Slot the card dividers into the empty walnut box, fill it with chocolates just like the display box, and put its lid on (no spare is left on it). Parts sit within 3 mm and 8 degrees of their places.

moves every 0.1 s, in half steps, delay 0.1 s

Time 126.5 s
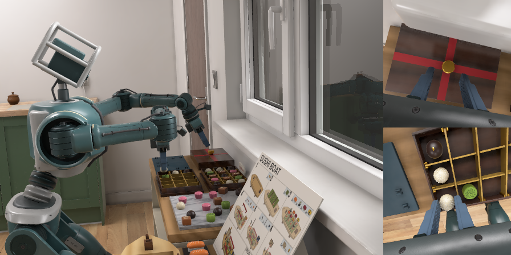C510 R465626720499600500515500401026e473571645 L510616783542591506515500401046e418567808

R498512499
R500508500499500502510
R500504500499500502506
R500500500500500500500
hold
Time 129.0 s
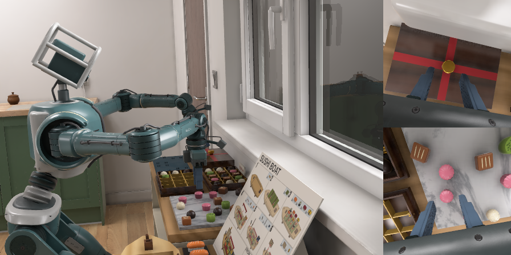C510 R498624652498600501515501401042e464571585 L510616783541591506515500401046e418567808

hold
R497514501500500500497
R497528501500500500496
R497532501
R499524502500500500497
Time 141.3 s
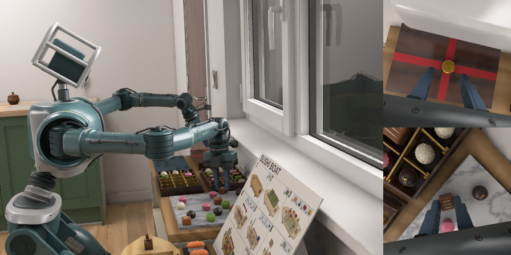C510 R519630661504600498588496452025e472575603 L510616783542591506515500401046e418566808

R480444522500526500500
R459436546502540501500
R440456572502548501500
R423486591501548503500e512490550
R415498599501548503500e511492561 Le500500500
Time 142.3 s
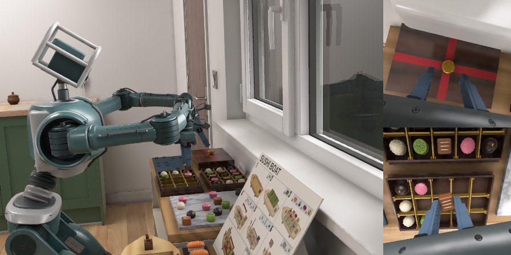C510 R487618701500600497531497405025e476569626 L510616783542591506515500401046e418566808

R454522553502526501500
R480530522502510501500
R495522507
hold
hold
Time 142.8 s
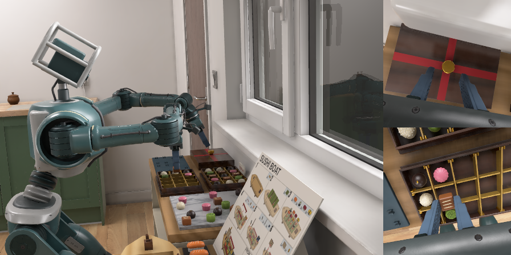C510 R478623711499600497515497401025e475572637 L510616783542591506515500401046e418566808

hold
hold
R500514500
R500528500e501510498
R500530500e502510501
R500524500e500508500
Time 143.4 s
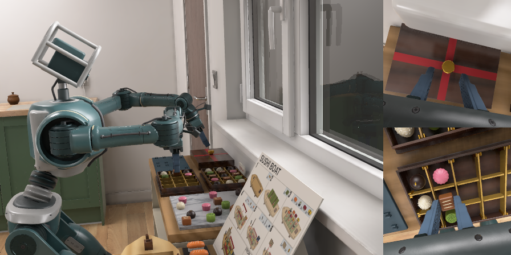C510 R478627710499600497515497401025e475573637 L510616783542591506515500401046e418566808

R500516500
R500508500500500500507
hold
hold
hold
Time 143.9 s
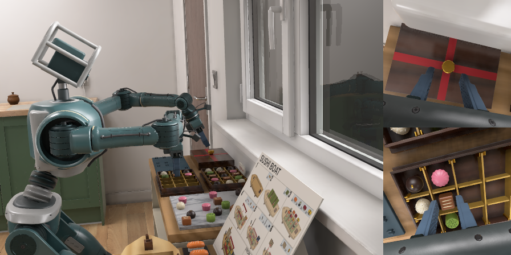C510 R478630710499600497515497401032e475575637 L510616783542591506515500401046e418566808

R500498500
R500484500500506500500
R501468498500516500510
R510452482502532501500
R519448460502546501500
R534462428501554498500
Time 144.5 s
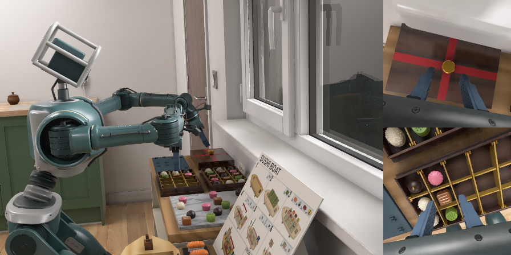C510 R480622708499600498498498400042e475572636 L510616783542591506515500401046e418566808

R548484401500558500500e502490408
R553498388502558501500e495498396
R554500386500558500500e487500395
R553500388500558500500e482500404
R553498388500558500500
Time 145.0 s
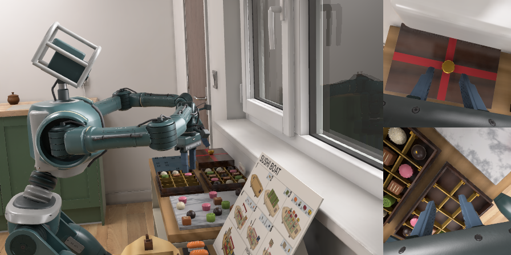C510 R494619677498600499441498419042e473570606 L510616783542591506515500401046e418566808

R553500388500558500500
R554500386501558498500
R556498387501558498500
R553500388500558500500
R546506400500554500500e473500454
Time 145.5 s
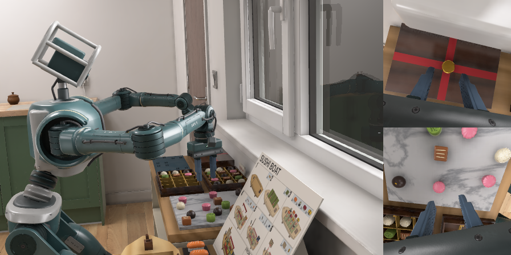C510 R507618650499600501410499457042e466571589 L510616783542591506515500401046e418565808

R540514415498546499500e478498465 Le500506500
R526522448498528499500
R512526477
R502518494
R501508498
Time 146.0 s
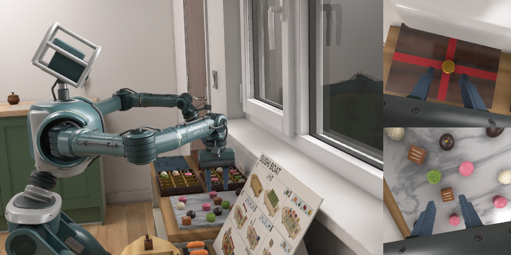C510 R514623634499600500401499484042e462572581 L510616783541591506515500401046e418566808

hold
hold
R499514502500502500497
R498528504500504500496
R499532502
R499524502500500500497
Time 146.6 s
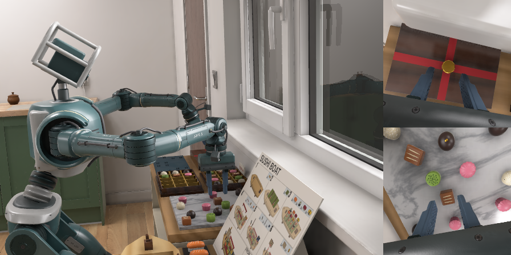C510 R514628634499600500401499485038e462574581 L510616783542591506515500401046e418566808

R500514500
R500508500500500500497
hold
R500500500500500500497
hold
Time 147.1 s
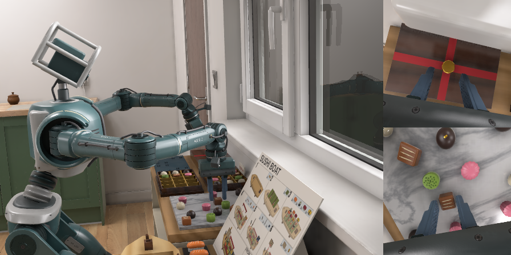C510 R514631634499600500401499485032e461575581 L510616783542591506515500401046e418566808

R500500500500500500497
hold
R500500500500500500497
hold
R500498500
R500486500500496500500
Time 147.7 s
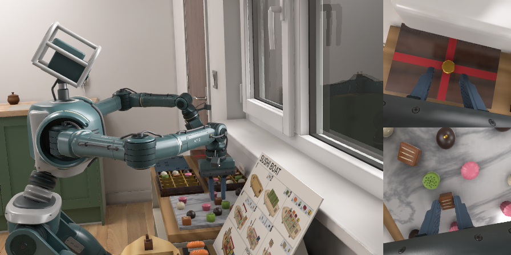C510 R514630634499600500401499485025e462575581 L510616783542591506515500401046e418566808

R499470502500490500500
R496450509500474500500
R492440525500456500500
R482454553500444500500
R473476580500440500500e524484540
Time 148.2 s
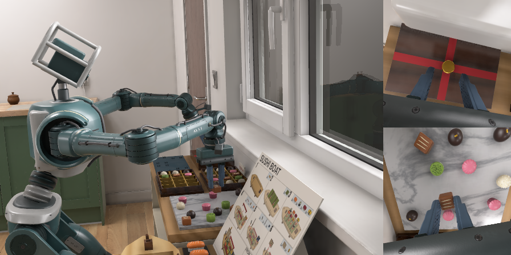C510 R512619638499600500408499461024e462572582 L510616783542591506515500401046e418566808

R467492595500440500500e528492548
R464498602500440500500e530496558
R463500604500440500500e531496567
R463500604502440501500e527494570
R463500604502440501500
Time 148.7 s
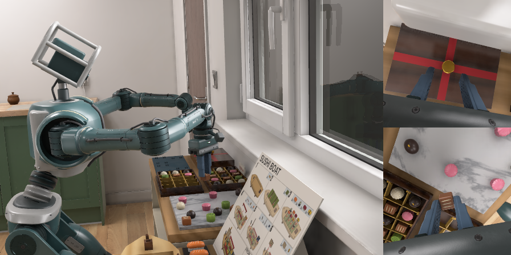C510 R503618664499600500443499418024e470570596 L510616783541591506515500401046e418566808

R463500604500440500500
R465498605500440500500
R465500600500440500500
R469506591500444500500
R472514577502450501500
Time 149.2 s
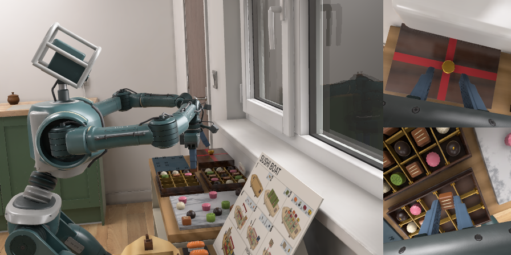C510 R493618694499600500502500400024e476570623 L510616783542591506515500401046e418567808

R485524548502472501500
R493528521
R498520506500500500500
hold
R500500500501500498500
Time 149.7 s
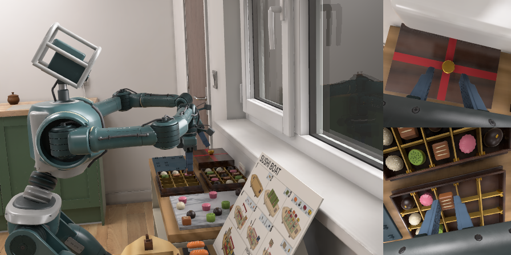C510 R491623701498600500515500401024e476573628 L510616783542591506515500401046e418567808

hold
hold
R500514500e500500496
R500528500
R499532497
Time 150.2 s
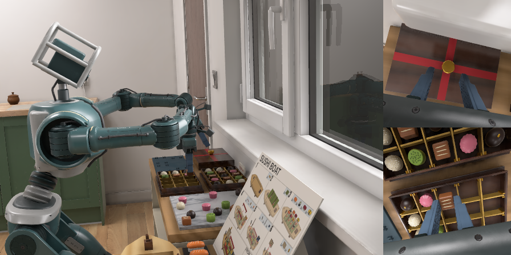C510 R491626701499600500515500401024e476573628 L510616783542591506515500401046e418566808

R498526499
R500516500
R500508500500500500507
R500504500
hold
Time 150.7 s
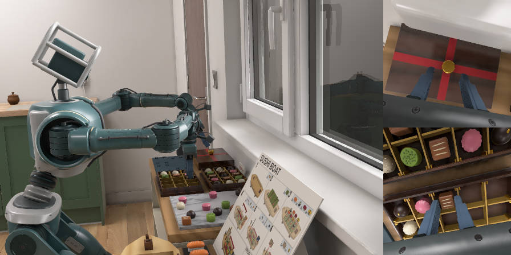C510 R491630701499600500514501401031e476575628 L510616783541591506515500401046e418566808

hold
R500498500
R500482500
R500464494500500500510
R499450465
R501448429
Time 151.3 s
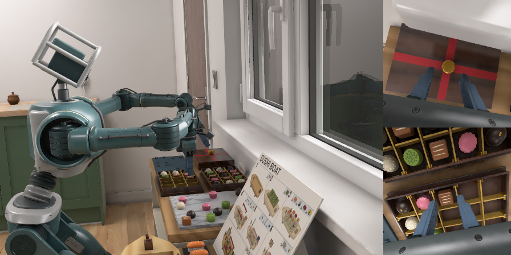C510 R491625700499600500515500401040e476574627 L510616783542591506515500401046e418566808

R504468396e491480403
R504488376
R503500369
R503502367
R504502365
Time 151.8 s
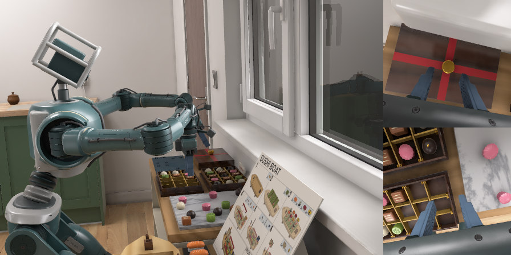C510 R491619666499600501514501401041e469571594 L510616783542591506515500401046e418566808

R503502367
R503502367e434500403
R501502366
R502502364
R503502369
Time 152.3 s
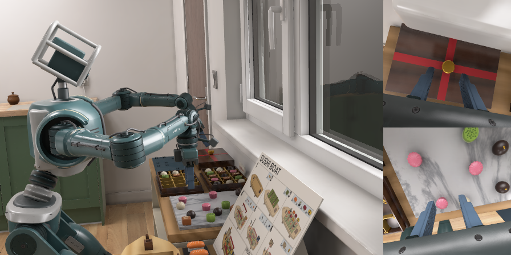C510 R491619633499600501515501401041e454572572 L510616783541591506515500401046e418566808

R502504375
R501512388
R502522427
R500530468
R502522490
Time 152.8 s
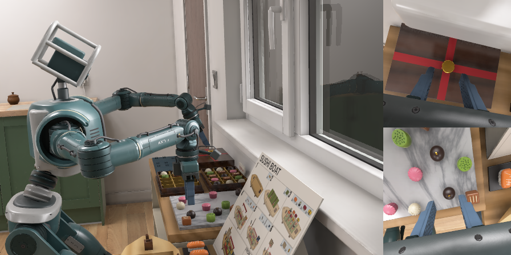C510 R492624606499600501515501401041e435574558 L510616783542591506515500401046e418566808

R501508498
hold
hold
hold
hold
R500514500500500500497
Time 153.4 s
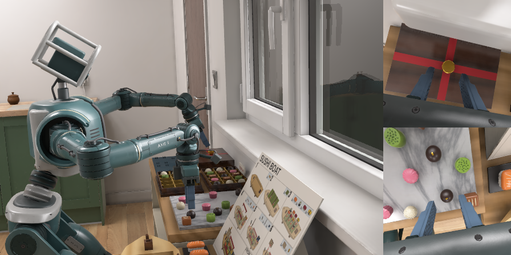C510 R492625606499600501515501401041e435574558 L510616783542591506515500401046e418566808

R502528501500498500496
R500532500
R500524500500500500497
R500514500
R500508500
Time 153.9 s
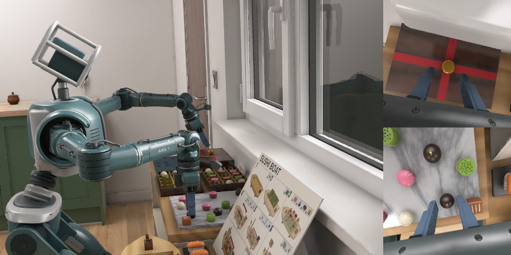C510 R492631606499600501515501401034e435576558 L510616783542591506515500401046e418566808

hold
hold
R500500500500500500497
R500500500500500500496
hold
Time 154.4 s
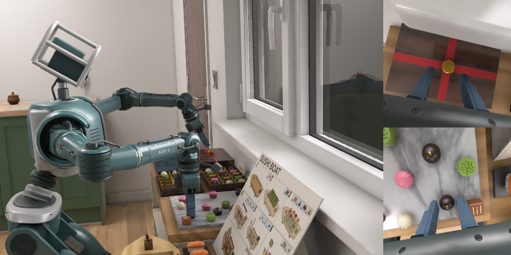C510 R492631606499600501515501401031e435576558 L510616783542591506515500401046e418566808

R500500500500500500497
hold
R500500500500500500497
hold
hold
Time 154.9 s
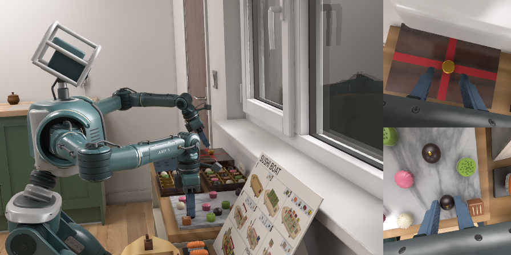C510 R492631606499600501515501401026e435576558 L510616783542591506515500401046e418566808

hold
hold
R500500500500500500497
R500500500500500500496
R499500502500500500508
hold
R500500500500500500508
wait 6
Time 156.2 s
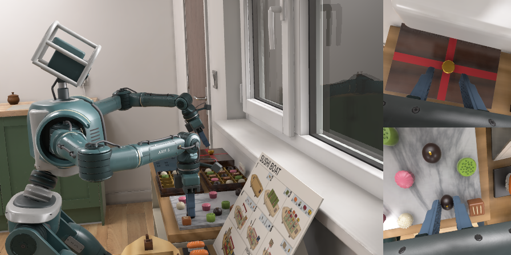C510 R492631606499600501515501401023e435576558 L510616783542591506515500401046e418566808

hold
R500482500
R500462504
R496444531499500502500
R494436562e538480522 Le500502500
R488458597e554484536
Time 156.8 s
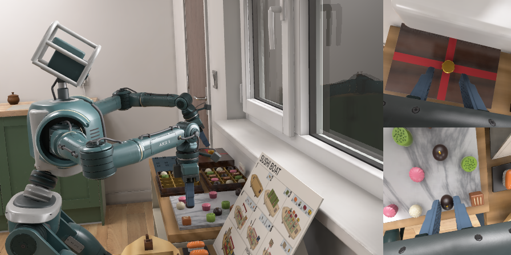C510 R491621612498600501515501401023e439573560 L510616783542591506515500401046e418566808

R484484621e568488550
R481500633500500500500
R481500635
R481500633
R481500633
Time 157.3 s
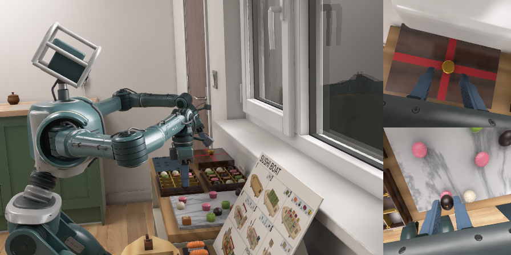C510 R487619643498600500515500401023e455572574 L510616783542591506515500401046e418566808

R481500633e564492602
R482500631e554488609
R481500633
R481502633
R483504625
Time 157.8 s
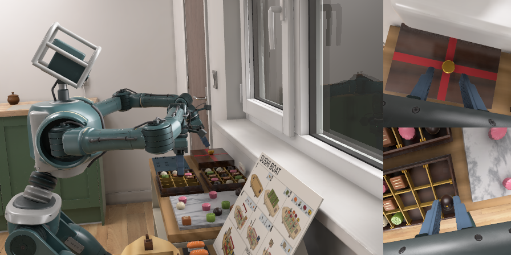C510 R482619683498600499515499401023e474570609 L510616783542591506515500401046e418567808

R484510610
R490522572
R496530531
R501522507
R500508500
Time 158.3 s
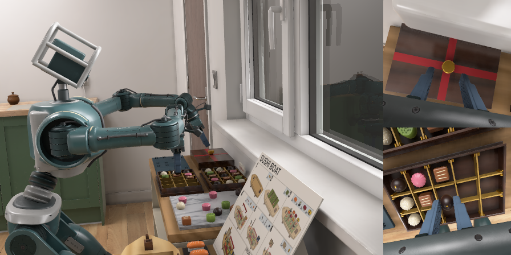C510 R480624699498600500515500401023e476572625 L510616783542591506515500401046e418567808

hold
hold
R501512498
R500524500
R500528500
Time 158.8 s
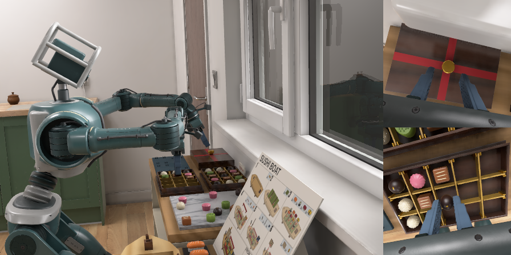C510 R480626699498600500515500401023e476573625 L510616783542591506515500401046e418567808

R500522500
R500512500
R500506500500500500510
R500504500500500500509
hold
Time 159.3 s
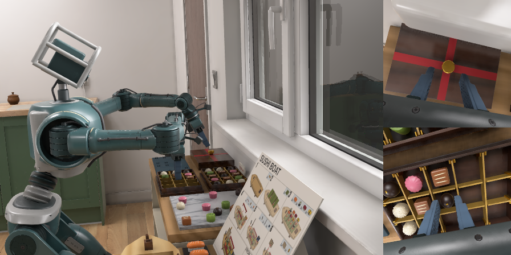C510 R480630699498600500515500401033e476576625 L510616783542591506515500401046e418567808

hold
R500496500
R501482498500496500500e502482501
R503466493500490500510
R518452468498480499500
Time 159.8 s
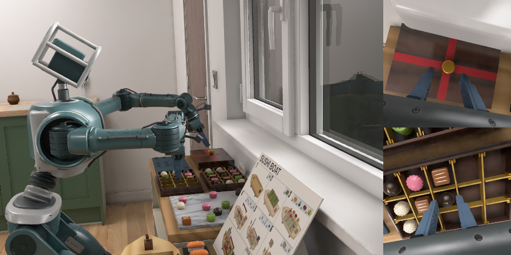C510 R480626699498600500518500402038e476573624 L510616783542591506515500401046e418566808

R535448437498470499500
R552462407499466497500
R559486388498466499500
R564498382498466499500
R564502383498466499500e473500413
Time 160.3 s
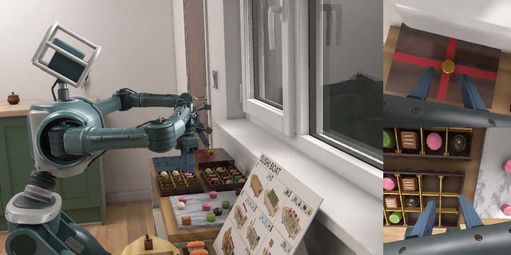C510 R493619674500600499547499412042e472571603 L510616783542591506515500401046e418566808

R562500383496466498500e470494420
R564498382496466498500
R564500382498466499500
R564502382498466499500
R564500382496466498500
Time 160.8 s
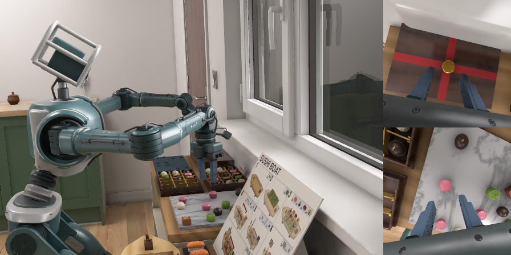C510 R509619645501600499570498428042e465571587 L510616783541591506515500401046e418566808

R564500383496466498500
R559504390498468499500
R553510403499470497500
R536520435499480497500
R517528470
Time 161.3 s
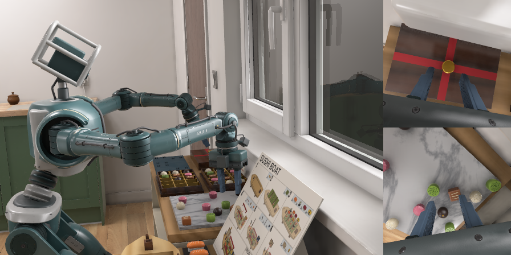C510 R525621615503600499587496452042e459573578 L510616783542591506515500401046e418566808

R505520493
R503508499
hold
hold
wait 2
R501514503500500500497e502498501
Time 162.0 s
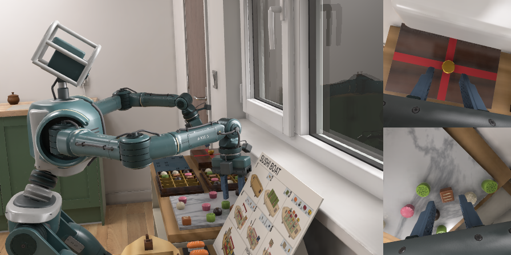C510 R525624614504600498588496452042e459574578 L510616783542591506515500401046e418566808

R502528501500498500496
R503530499
R501524498500500500497
R500516500
R500508500500500500497
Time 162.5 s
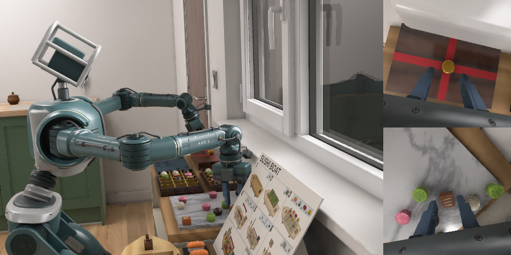C510 R526630614503600498588496453035e459575578 L510616783542591506515500401046e418566808

hold
R500500500500500500497
hold
R500500500500500500497
hold
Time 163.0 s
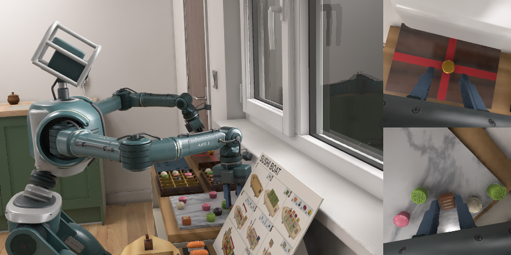C510 R526631614504600498588496453029e459576578 L510616783542591506515500401046e418566808

R500500500500500500497
hold
R500498500
R499484502500502500500
R496466505500506500500
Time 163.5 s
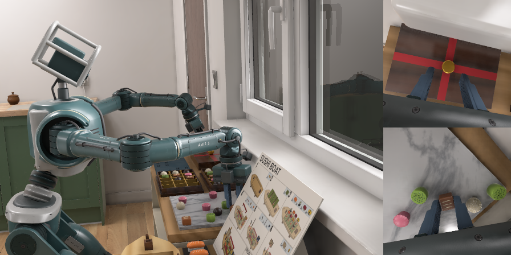C510 R526631614503600498588496453025e459576578 L510616783542591506515500401046e418566808

R484446522500516500500
R470436542500526500500
R451454571500530500500e502478505
R436484592500532500500
R429498603502532501500
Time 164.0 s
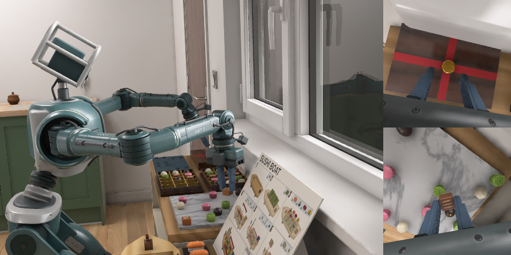C510 R519618623503600497579496438025e459571578 L510616783542591506515500401046e418566808

R428500605502530501500
R428502605501530503500
R428500605501530503500e527494544
R428500605502530501500e530490554
R430498605502530501500
